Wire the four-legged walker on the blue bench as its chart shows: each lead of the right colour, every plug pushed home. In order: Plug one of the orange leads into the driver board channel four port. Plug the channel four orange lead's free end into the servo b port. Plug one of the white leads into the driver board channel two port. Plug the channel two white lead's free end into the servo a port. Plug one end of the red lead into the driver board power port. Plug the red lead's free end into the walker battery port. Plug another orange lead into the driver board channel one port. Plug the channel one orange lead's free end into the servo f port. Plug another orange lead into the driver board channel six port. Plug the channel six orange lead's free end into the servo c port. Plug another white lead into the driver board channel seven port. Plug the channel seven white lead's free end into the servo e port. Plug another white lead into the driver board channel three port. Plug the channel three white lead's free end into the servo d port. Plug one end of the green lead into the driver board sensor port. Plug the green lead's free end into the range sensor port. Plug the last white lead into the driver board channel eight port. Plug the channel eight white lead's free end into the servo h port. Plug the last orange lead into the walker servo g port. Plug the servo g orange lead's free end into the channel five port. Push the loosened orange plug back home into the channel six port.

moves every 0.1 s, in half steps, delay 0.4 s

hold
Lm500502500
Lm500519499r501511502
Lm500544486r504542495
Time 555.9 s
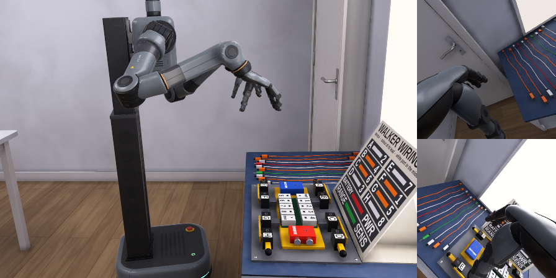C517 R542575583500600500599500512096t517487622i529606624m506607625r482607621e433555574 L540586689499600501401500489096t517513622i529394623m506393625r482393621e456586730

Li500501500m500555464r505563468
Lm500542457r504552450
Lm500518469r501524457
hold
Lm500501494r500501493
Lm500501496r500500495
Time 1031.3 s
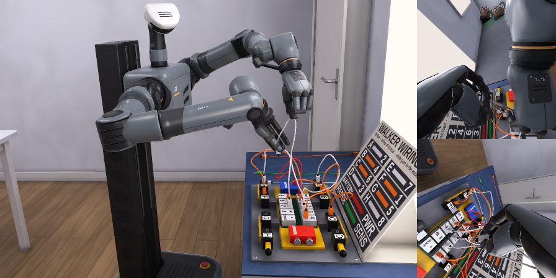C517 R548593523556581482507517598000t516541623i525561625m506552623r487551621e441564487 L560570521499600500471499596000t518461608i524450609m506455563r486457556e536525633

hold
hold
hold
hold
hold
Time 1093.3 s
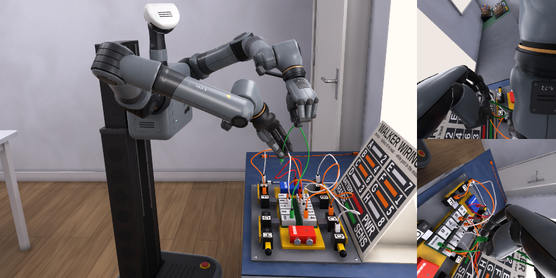C517 R549597519550582472524518595010t516536623i525563625m506561625r487556621e441524497 L562575517500600500470500595000t517462608i524451609m506455563r486457556e535527628

hold
hold
hold
R500500500
R500502498
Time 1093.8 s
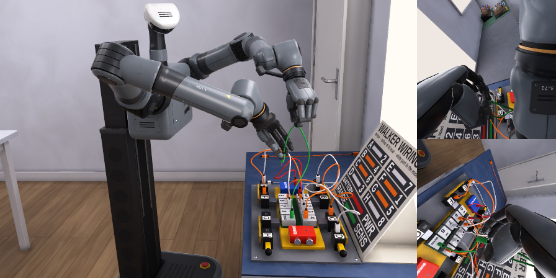C517 R549597519550582472524518595032t517523623i526571625m506571625r485571621e441524497 L562575517500600500470500595000t517462608i524451609m506455563r486457556e535527628

R500504498
hold
hold
hold
R502500500t500504501i500495500m500495500r500495500
R504500500
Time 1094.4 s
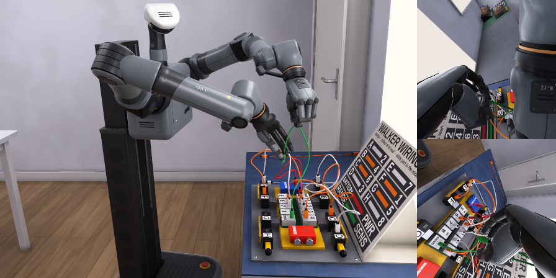C517 R549597519550582472524518595032t517522623i526571625m506571625r485571621e441524497 L562575517500600500470500595000t517462608i524451609m506455563r486457556e535527628

Rt500504500i500495500m500495500r500495500
Rt500505500i500495500m500494500r500495500
Rt500505500i500495500m500495500r500495500
Rt500504500i500495500m500494500r500495500
Rt500505500i500495500m500494500r500495500
Rt500505500i499495500m500494500r500495500
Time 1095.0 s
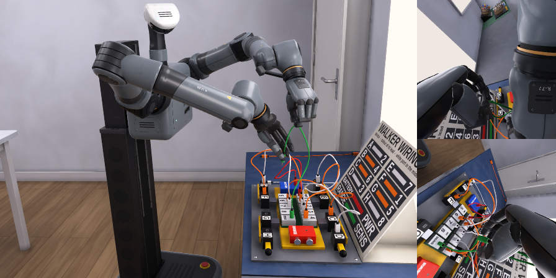C517 R550597519550582472524518595024t517525624i525566625m506566625r486567621e442524497 L562575517500600500470500595000t517462608i524451609m506455563r486457556e535527628

Rt500505500i499494500m500494500r500495500
Rt500501500i499494500m500494500r500494500
Rt500503499i500498499m500498499r501493500
Rt501515495i500494497m500496497
Rt503528489i499489494m500494495
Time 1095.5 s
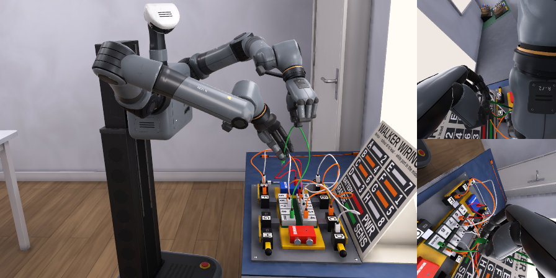C517 R550597519550582472524518595008t517533624i525559625m506557625r486559621e442524497 L562575517500600500470500595000t517462608i524451609m506455563r486457556e535527628

Rt504533485i499484493m500490495
Rt504527488i499487494m500489494
Rt503519493i499491497m500489495
Ri499491496m500488494
hold
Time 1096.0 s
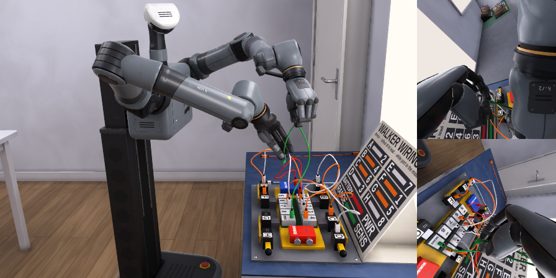C517 R550597519550582472524518595003t516536623i524554624m506556625r487550621e442524497 L562575517500600500470500595000t517462608i524451609m506455563r486457556e535527628

hold
hold
Rt503516494i499493497m500490495
Rt501506498i500497499m500496498
Rt500499500i500501500m500501500
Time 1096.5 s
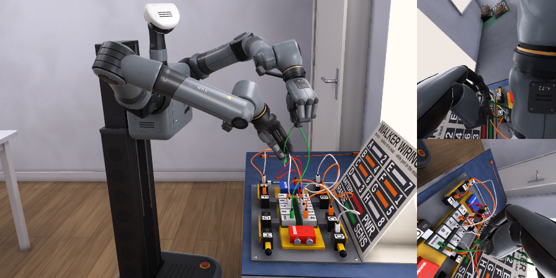C517 R550597519550582472524518595001t516537623i524553624m506557626r487550621e442524497 L562576517500600500470500595000t517462608i524451609m506455563r486457556e535527628

Rt500499500r500502500
Rt500499500i500502500m500502500r500503500
Rt500498500i500503500m500502500r500503500
Rt500495500i501506500m500506499r499506500
Rt500490500i501512501m500510499r499514500
